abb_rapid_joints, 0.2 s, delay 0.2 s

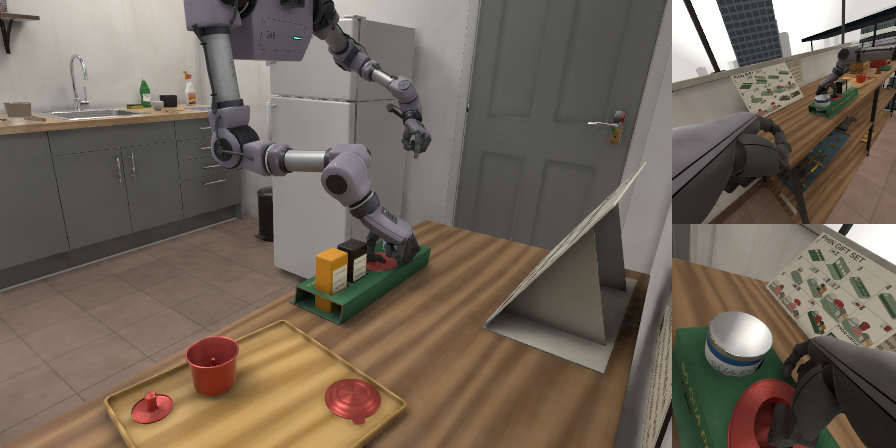R joints 2 -1 94 15 -61 -21, 485 -215 41, -2 6 -100, 95 33 1, 19, tips 15 22 108, 23 70 109, 5 44 71, -11 40 64, -27 38 57. L joints -30 70 116 109 -36 -35, 330 331 167, -13 -43 -89, -80 57 -16, 0, tips 33 -78 95, 26 -111 121, 5 -40 64, -11 -38 59, -27 -36 55. Torso joints 573. Base. Camera 754 -1034 435, -42 84 -34, 89 45 3
T_ROB_R: MoveAbsJ [1.9,-1.1,93.5,15.3,-61.4,-21.3], vmax, fine, tool0;
T_ROB_R: g_MoveTo 19.3;
T_ROB_R: Set_thumb [14.9,22.3,108.1];
T_ROB_R: Set_index [23.0,69.7,109.0];
T_ROB_R: Set_middle [5.0,43.5,71.2];
T_ROB_R: Set_ring [-11.4,40.4,63.5];
T_ROB_R: Set_little [-27.2,37.9,57.3];
T_ROB_L: MoveAbsJ [-30.2,69.6,116.4,108.6,-36.3,-35.0], vmax, fine, tool0;
T_ROB_L: g_MoveTo 0.0;
T_ROB_L: Set_thumb [32.6,-77.9,94.6];
T_ROB_L: Set_index [26.5,-110.6,121.3];
T_ROB_L: Set_middle [5.0,-40.1,63.8];
T_ROB_L: Set_ring [-11.3,-37.8,58.5];
T_ROB_L: Set_little [-26.8,-36.0,54.7];
Set_torso [573.0];
Set_base [0.0,0.0,0.0];

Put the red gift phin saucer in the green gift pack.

T_ROB_R: MoveAbsJ [2.0,-1.2,94.0,15.2,-62.0,-21.1], vmax, fine, tool0;
T_ROB_R: g_MoveTo 20.2;
T_ROB_R: Set_thumb [15.0,22.3,108.1];
T_ROB_R: Set_index [23.2,72.1,110.1];
T_ROB_R: Set_middle [5.0,43.5,74.0];
T_ROB_R: Set_ring [-11.4,40.4,66.1];
T_ROB_R: Set_little [-27.0,37.5,59.7];
T_ROB_L: Set_thumb [32.5,-78.1,94.8];
T_ROB_L: Set_index [26.4,-110.6,121.3];
T_ROB_L: Set_middle [5.0,-39.5,63.8];
T_ROB_L: Set_ring [-11.1,-37.9,58.4];
T_ROB_L: Set_little [-26.7,-36.6,54.8];
